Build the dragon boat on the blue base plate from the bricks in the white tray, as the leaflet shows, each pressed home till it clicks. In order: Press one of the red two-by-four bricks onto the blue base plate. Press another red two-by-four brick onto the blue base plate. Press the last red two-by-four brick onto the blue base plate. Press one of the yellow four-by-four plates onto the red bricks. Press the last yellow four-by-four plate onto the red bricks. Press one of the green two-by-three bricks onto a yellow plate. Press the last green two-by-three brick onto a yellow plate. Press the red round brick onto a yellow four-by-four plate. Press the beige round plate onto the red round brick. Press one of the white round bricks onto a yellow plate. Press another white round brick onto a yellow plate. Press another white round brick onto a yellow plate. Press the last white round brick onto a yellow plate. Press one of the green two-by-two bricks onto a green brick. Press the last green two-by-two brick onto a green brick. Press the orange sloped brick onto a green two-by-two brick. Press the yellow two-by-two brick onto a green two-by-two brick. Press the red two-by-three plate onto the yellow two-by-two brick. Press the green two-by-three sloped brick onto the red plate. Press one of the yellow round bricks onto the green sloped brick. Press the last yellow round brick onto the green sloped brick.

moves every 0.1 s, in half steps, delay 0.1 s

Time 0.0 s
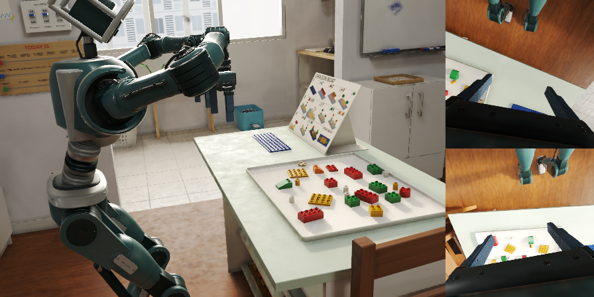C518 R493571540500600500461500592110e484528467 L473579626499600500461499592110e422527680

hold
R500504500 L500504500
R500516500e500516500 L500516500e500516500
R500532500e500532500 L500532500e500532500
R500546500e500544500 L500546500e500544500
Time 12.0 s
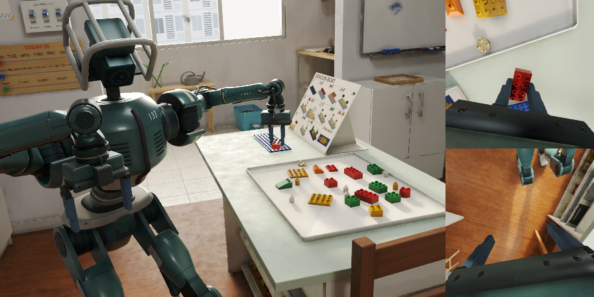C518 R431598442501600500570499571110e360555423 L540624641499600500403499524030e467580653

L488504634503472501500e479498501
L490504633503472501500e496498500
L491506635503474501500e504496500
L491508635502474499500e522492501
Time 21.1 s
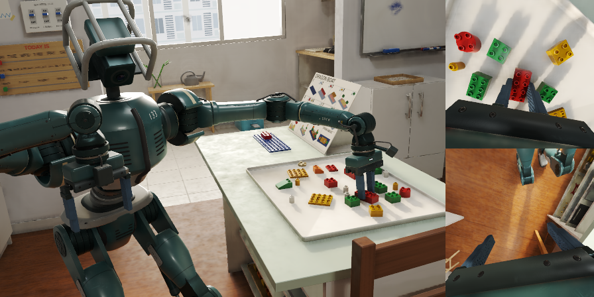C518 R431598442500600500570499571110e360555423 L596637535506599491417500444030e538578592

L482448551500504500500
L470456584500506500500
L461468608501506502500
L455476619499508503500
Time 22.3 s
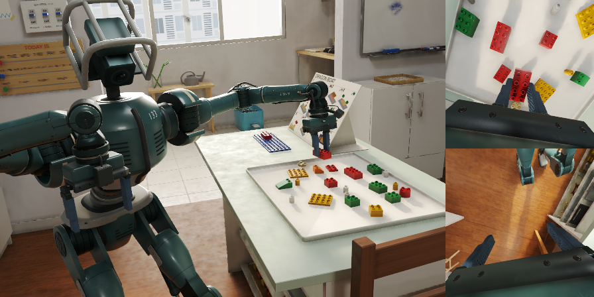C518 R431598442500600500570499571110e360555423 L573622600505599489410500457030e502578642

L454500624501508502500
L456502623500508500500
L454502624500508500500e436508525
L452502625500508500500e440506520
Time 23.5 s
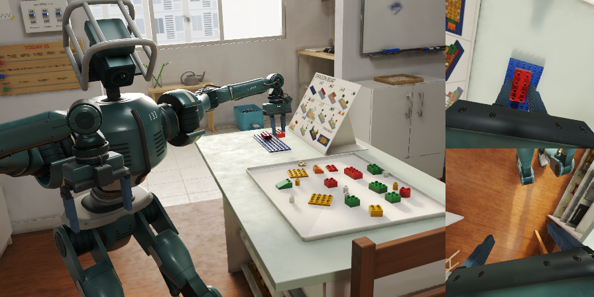C518 R431598442501600500570499571110e360556423 L544625678502599488404499473030e476579652

L476520568e520498497
L487522541503502501500e518502498
L497514518e511506498
Le504500500
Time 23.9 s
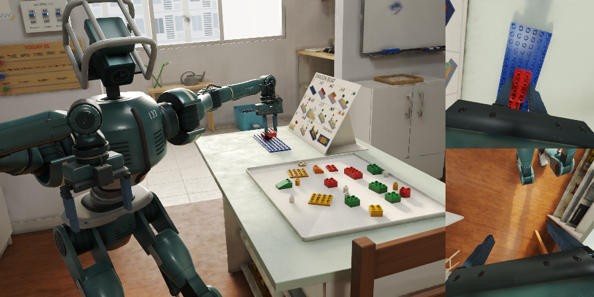C518 R431598442500600500570500571110e360555423 L539629691502599488403499476030e478579652

hold
hold
L499512498
L497522499497502499500
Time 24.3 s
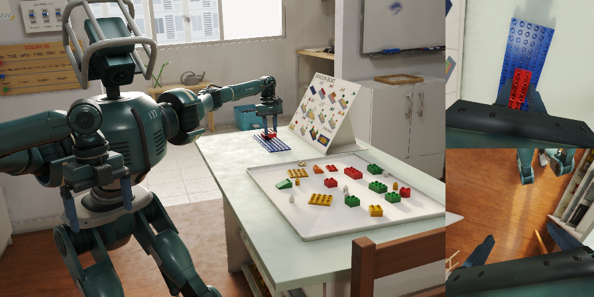C518 R431598442500600500570499571110e360555423 L539629691502599489403499476030e479579652

L498524501
L501520502
L500514500
L500508500
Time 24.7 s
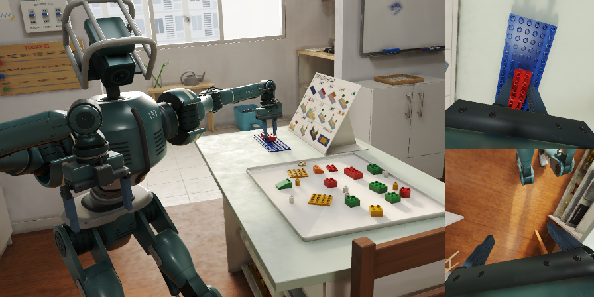C518 R431598442500600500570499571110e360555423 L539634691502599487403499477030e479581652

hold
L501502502
hold
L500502500
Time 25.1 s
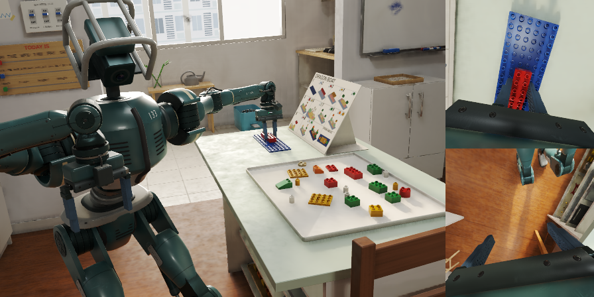C518 R431598442500600500570499571110e360555423 L539635692502599487403499477030e480581651

L499504498
L499506498
L500516500
L500524500500500500500
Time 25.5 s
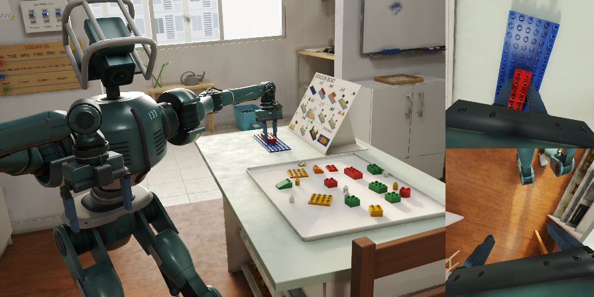C518 R431598442500600500570499571110e360555423 L539635692502599488403499477030e479582652

L500526500
hold
hold
hold
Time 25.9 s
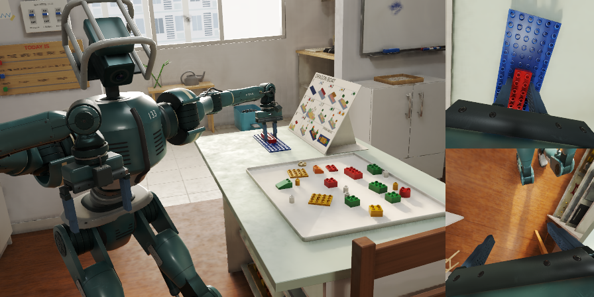C518 R431598442501600500570499571110e360555423 L539636691503599488403500477030e479582652

L500510500
L500502500499500503510
L500500500501500502506
L500500500500500500500
hold
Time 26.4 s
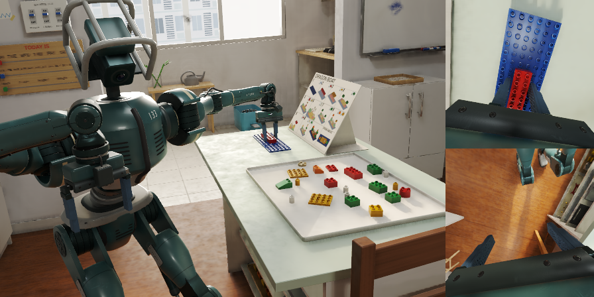C518 R431598442500600500570500571110e360555423 L539637691502599488403499477036e479582652

hold
hold
L502476496
L509454485500500500504
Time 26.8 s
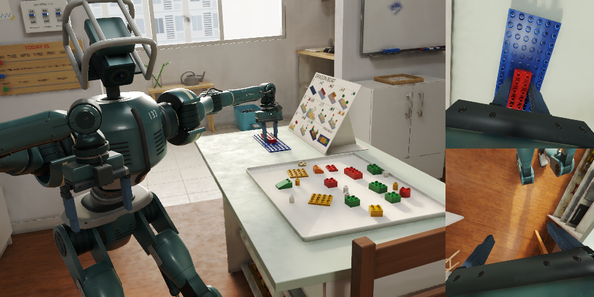C518 R431598442500600500570500571110e360555423 L539636691502599488403499477036e479581652

L526448454e491488501
L542456423500498500500e497498502
L556466400
L563474389500498500500
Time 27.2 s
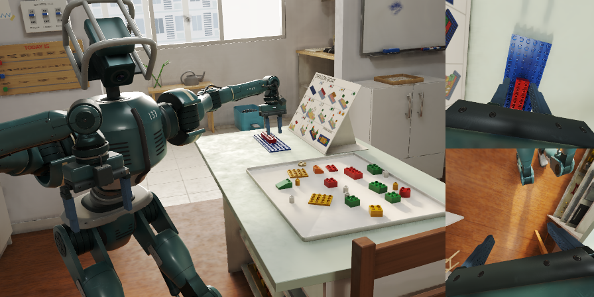C518 R431598442500600500570500571110e360555423 L546626680502599488403500476040e478579652

L563484384
L564490383498498501500e540504489
L564494383e550504486
L566494382e557500482
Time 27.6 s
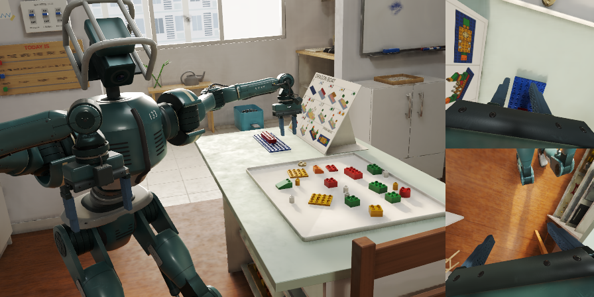C518 R431598442500600500570500571110e360555423 L559623656502599489403499475040e486579650

L565498380500498500500e559496478
L564500383e565496472
L564502383499498498500e569496467
L564502383499498498500e572494461
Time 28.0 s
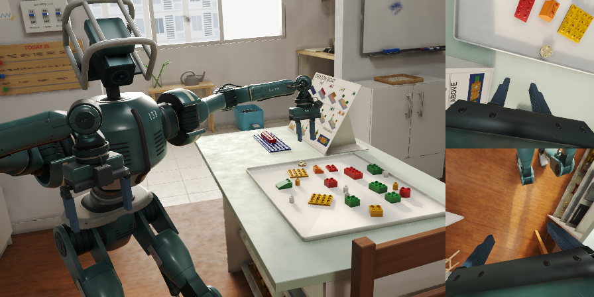C518 R431598442500600500570500571110e360555423 L571623634502599489403499474040e496578646

L563506384500498500500e574494452
L566508382500498500500
L564512383
L562514387499498498500
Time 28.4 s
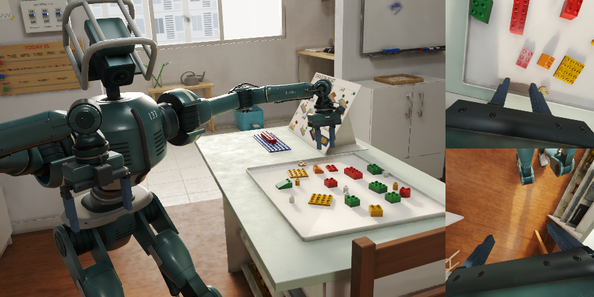C518 R431598442500600500570500571110e360555423 L585624609502599489404499473040e512577636

L557516395
L549516411
L536518433
L523520458500498500500
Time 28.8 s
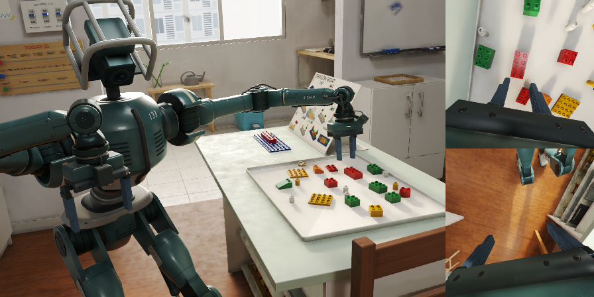C518 R431598442500600500570500571110e360555423 L597628585502599489404499472040e527576618

L512514481
hold
hold
hold
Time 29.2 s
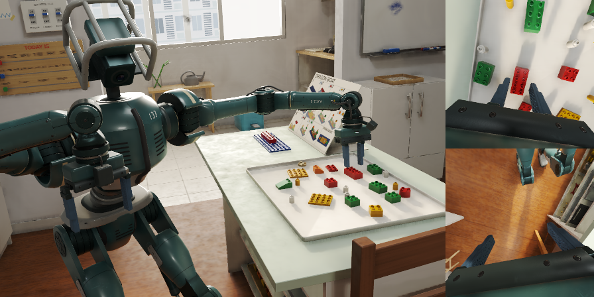C518 R431598442500600500570500571110e360555423 L600630581502599489404499471040e529577616

hold
L500510500
L500520500
L499526503
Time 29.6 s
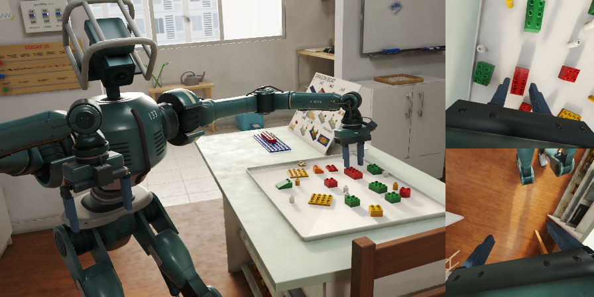C518 R431598442500600500570499571110e360555423 L600632581502599489404499471040e529577616

L501526502
L500524500
L499518498
L500510500
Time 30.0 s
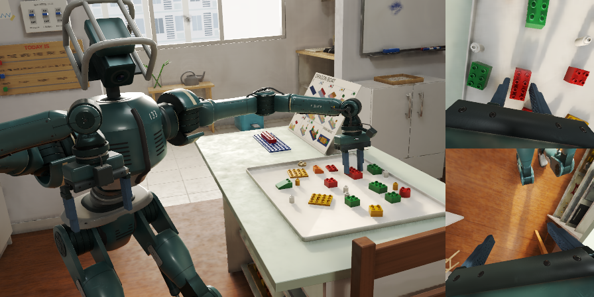C518 R431598442500600500570499571110e360555423 L600637582502599489404499471040e529578616

hold
L500500500
L499500498500500500460
hold
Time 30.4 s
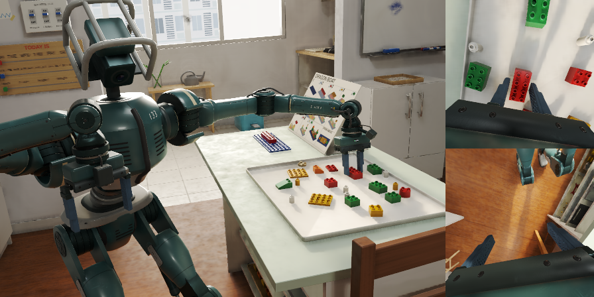C518 R431598442500600500570499571110e360555423 L600637582502599489404499471040e529578616

hold
hold
hold
hold
L495480508
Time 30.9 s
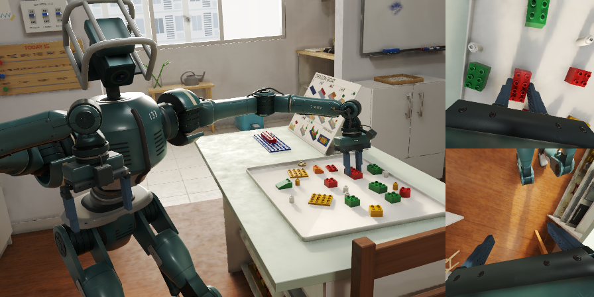C518 R431598442500600500570499571110e360555423 L600637581502599489404499471030e529578616

L488460519
L471456548
L454464578500502500500
L441474602
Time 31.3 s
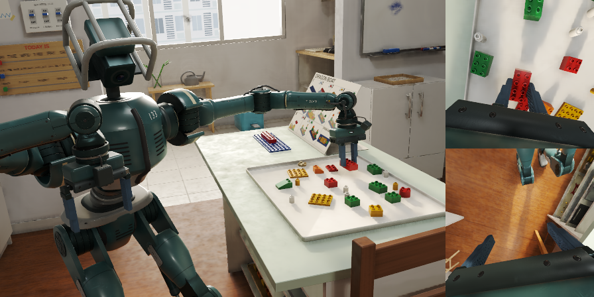C518 R431598442500600500570499571110e360555423 L595630588503599489404500471030e526577620

L433480609
Re500498500 L431486610500502500500e422506571
L431488613
L432492612498504501500
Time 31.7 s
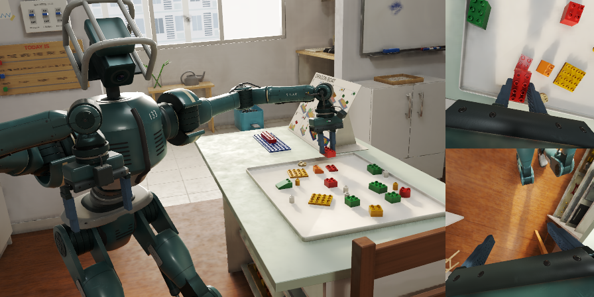C518 R431598442500600500570500571110e360555423 L580626614504599489404500473030e506577640

L431494613
L431496610501502502500e424506537
L432498612501502502500e427510530
L435500612e435508524
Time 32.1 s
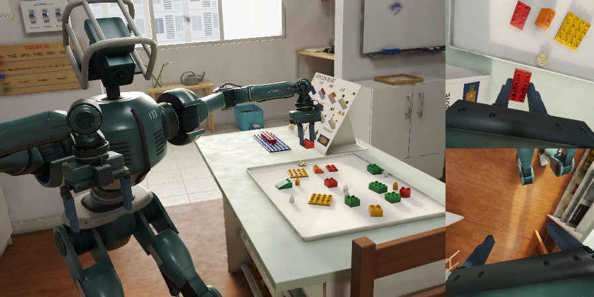C518 R431598442500600500570499571110e360555423 L566625638503599488403500475030e490578649

L433502613501502502500e437500520
L432504612e444500516
L433506609500502500500e446502512
L441510602500502500500e458500507
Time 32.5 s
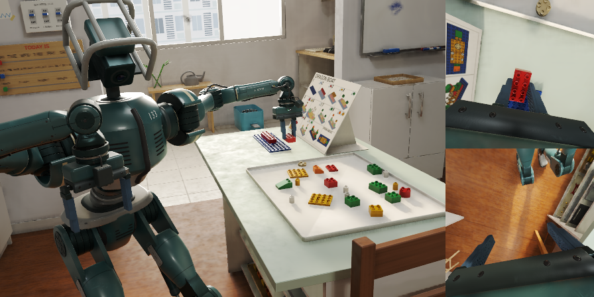C518 R431598442500600500570499571110e360555423 L553625658502599488403499476030e480579652

L448514588e473500505
L464518560503502501500e483502503
L478522537e488510500
L492516517e497508499
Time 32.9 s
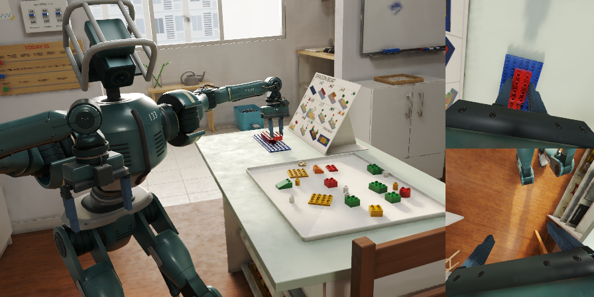C518 R431598442500600500570499571110e360555423 L543629675502599488403499477030e473580653

L497508507500500500500
hold
hold
L501508497
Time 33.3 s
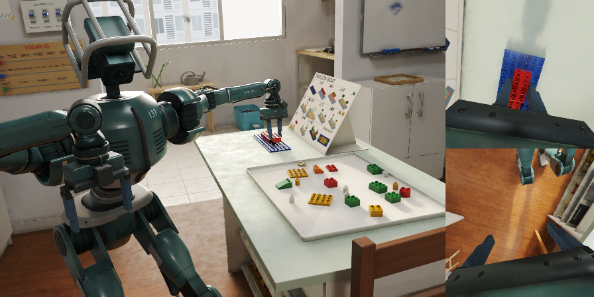C518 R431598442500600500570500571110e360555423 L543630676502599488403499477030e473580653

L500518496
L501522497
L500520500
L501514502
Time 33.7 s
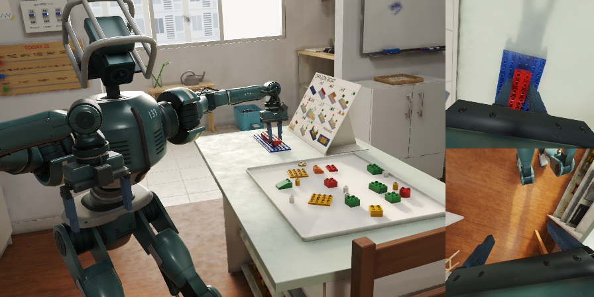C518 R431598442500600500570499571110e360555423 L543633675502599489403499477030e472581653

L501506502
L500502500
L500502500
L498502501
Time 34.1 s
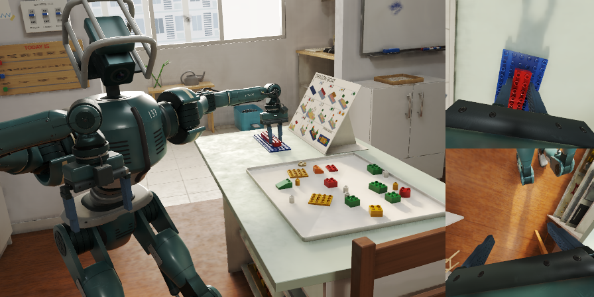C518 R431598442500600500570499571110e360555423 L543635676502599488403499477030e473582653

L500502500
L500504500
L500506500
L500514500
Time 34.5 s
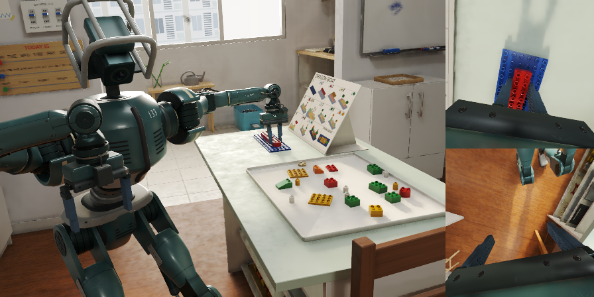C518 R431598442500600500570499571110e360555423 L543635676502599489403499477030e473582653

L500524500
L499524498
hold
L500520500
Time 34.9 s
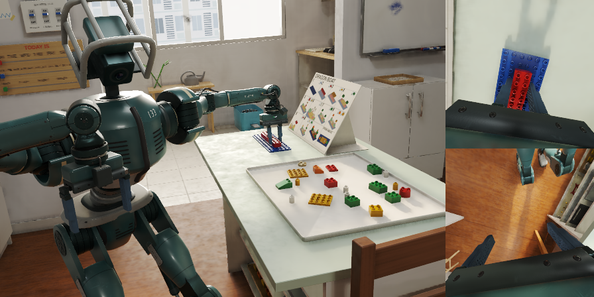C518 R431598442501600500570499571110e360555423 L543636676503599489403500477030e472582653

hold
hold
L500524500
L500530500
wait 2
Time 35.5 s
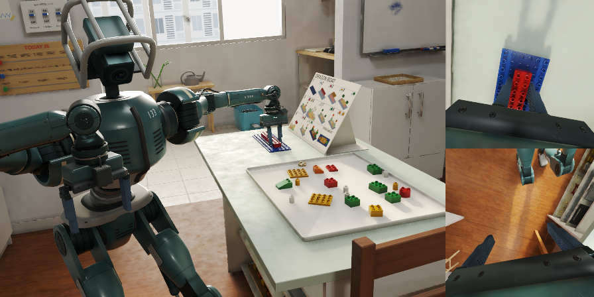C518 R431598442501600501570499571110e360555423 L543637676503599489403500477030e473582653

hold
L500512500
L500502500498500501510
L500500500498500501506
hold
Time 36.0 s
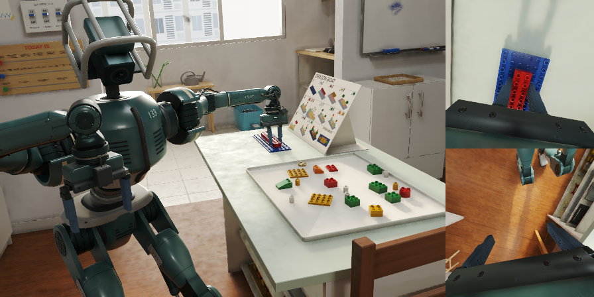C518 R431598442500600500570500571110e360555423 L543637676502599488403499477039e473582653

hold
hold
hold
L501474495
L502450485500502500536e497486502
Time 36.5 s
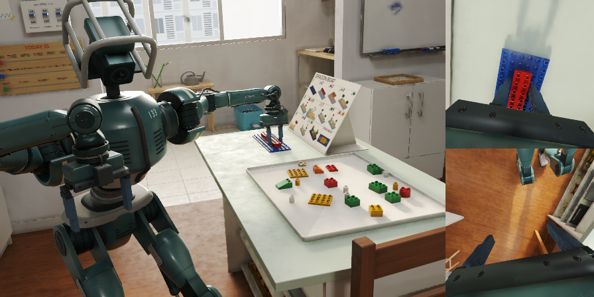C518 R431598442500600500570500571110e360555423 L543636676502599488403499477036e473581653

L506442449503504501500e489488502
L511450414504506502500
L516462385505506501500
L518478372505508501500
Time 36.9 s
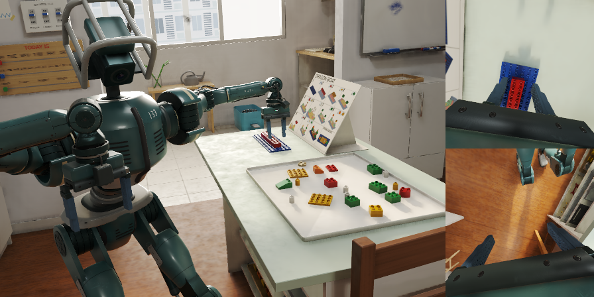C518 R431597442500600500570500571110e360555423 L544626666501599490402499480054e471579653

L518486365504508500500e518496498
L519494362503508501500e530504496
L518500365504508502500e547500492
L520504364504508502500e556498489
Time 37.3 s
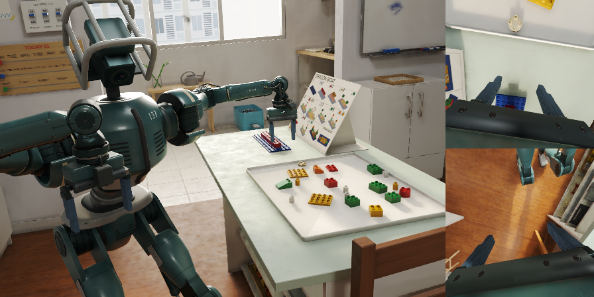C518 R431598442500600500570499571110e360555423 L548623635500600495401500486072e477578652

L520510364505508501500e568496484
L517514367504508500500e574496476
L515520378503508501500e575496473
L515522395503506501500e571496471
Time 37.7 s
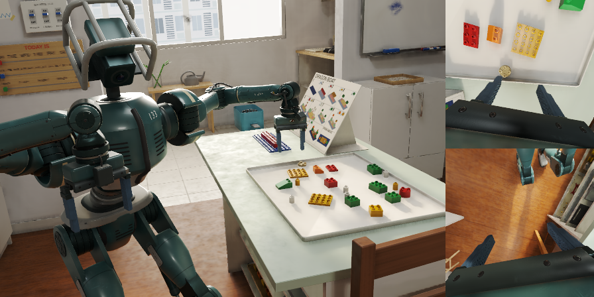C518 R431598442500600500570500571110e360555423 L552625610499600499400499491072e488577649

L511526423503504501500
L506524452
L504514479500502500500
L500506493
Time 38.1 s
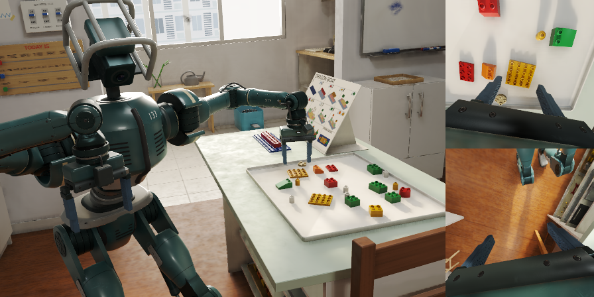C518 R431598442500600500570500571110e360555423 L554630593499600501400499494072e500576644

hold
hold
hold
hold
L501510502
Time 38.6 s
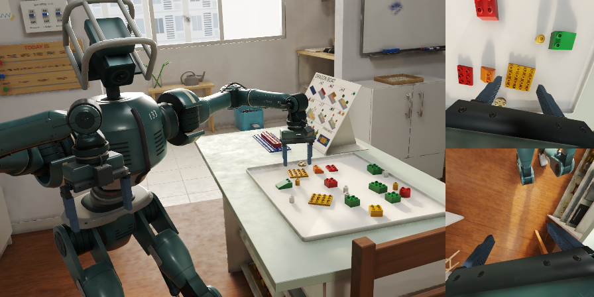C518 R431598442500600500570499571110e360555423 L554630592499600501400499495072e500576644

L503522501
L503532501
L500534500
L498530501
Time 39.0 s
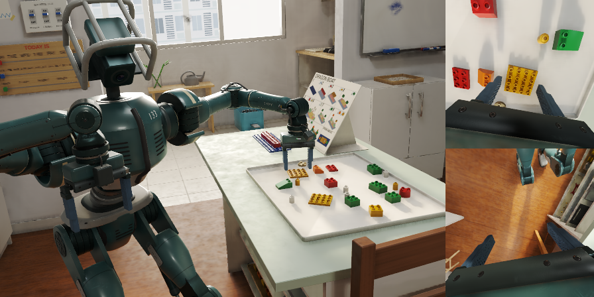C518 R431598442500600500570499571110e360555423 L554636592499600501400499495072e501576643

L500520500
L500510500
hold
L500500500
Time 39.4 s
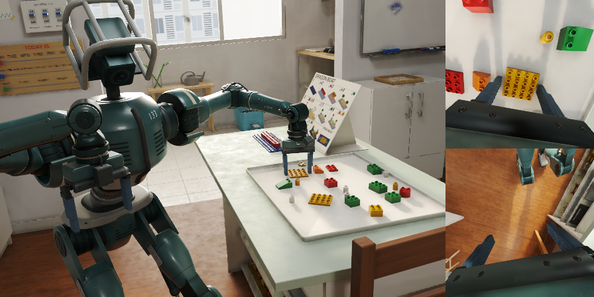C518 R431598442500600500570499571110e360555423 L554639592499600501400499495072e501576643

L500500500500500500460
L500500500500500500460
L500500500500500500460
L500500500500500500490
L500500500500500500490
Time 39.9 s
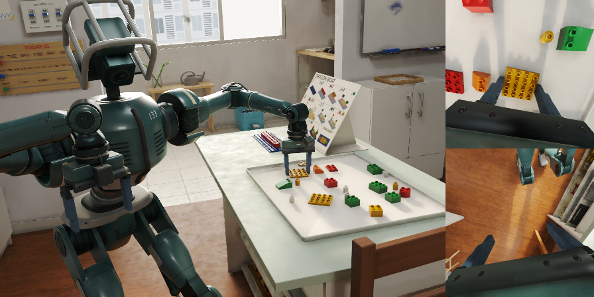C518 R431598442500600500570499571110e360555423 L554639592499600501400499495063e501576643

L500500500500500500490
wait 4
L500480507
L498460520500498500500
L491454555e460504522
L486462588500496500500e436508530
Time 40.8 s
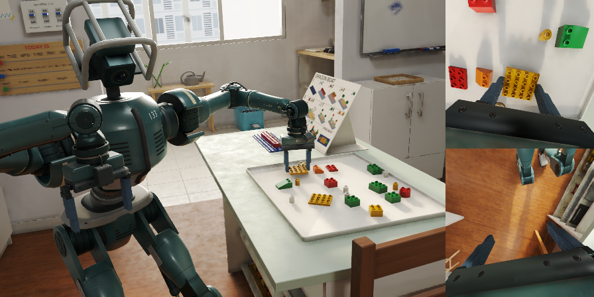C518 R431598442500600500570499571110e360555423 L554634595499600501400499494063e497576646

L482472612500494500500e426506532
L481478622500494500500e423502528
L480484627500494500500e427500523
L480488627500494500500e437498515
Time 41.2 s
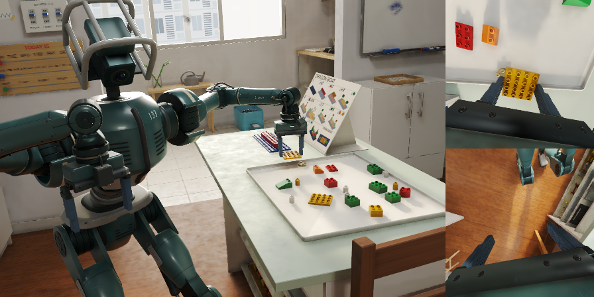C518 R431598442500600500570499571110e360555423 L551628616499600500400499491063e485577650

L480490627503494501500e446498512
L480490627503494501500e456498508
L481494629500494500500e466496502
L481496629500494500500e476498503
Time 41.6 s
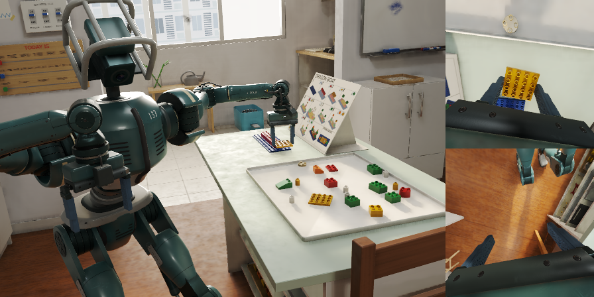C518 R431598442500600500570499571110e360555423 L546625646499600500401499486063e471576653

L480498627502494499500
L481498629502494499500
L481502629503494501500
L482506628503494501500e527500498
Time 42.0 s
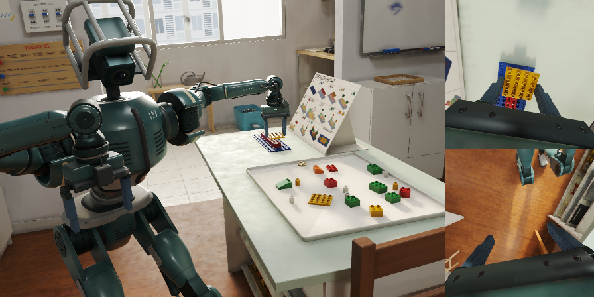C518 R431598442500600500570499571110e360555423 L541625673499600499402499482063e470575653

L484510615
L487514597502496499500
L491518569
L495522541503498501500
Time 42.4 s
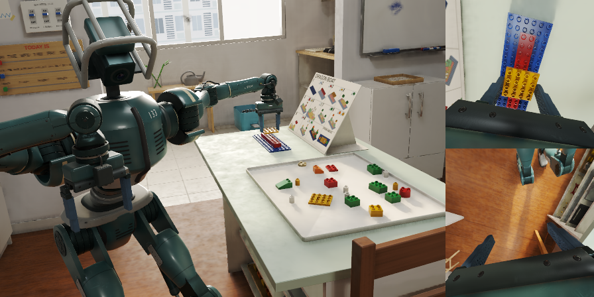C518 R431598442500600500570499571110e360555423 L537627696499600499402499478063e478575652

L500516519
hold
hold
hold
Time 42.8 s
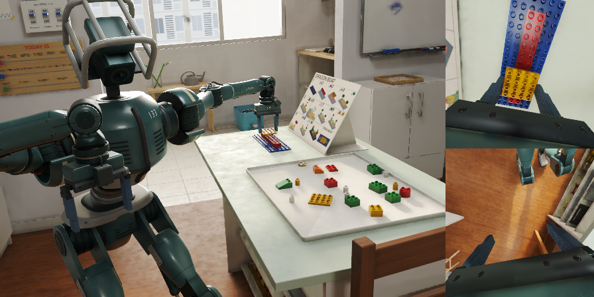C518 R431598442500600500570499571110e360555423 L537629699499600500402499478063e480576652

L502506499
L502512499
L502512499
L500508500
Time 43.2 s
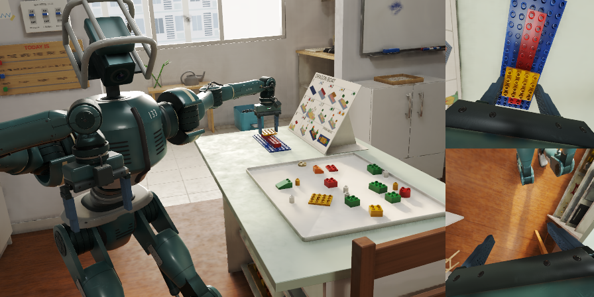C518 R431598442500600500570499571110e360555423 L537631699498600501403499478063e480577652

hold
L500502500
hold
L500502500
L500504500
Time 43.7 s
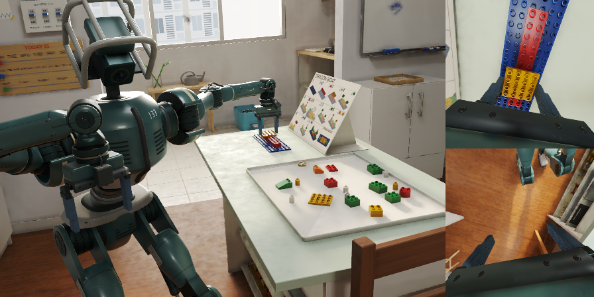C518 R431598442500600500570499571110e360555423 L537632699499600501403499478063e480577652

L500506500
L500512500
L500520500
hold
hold
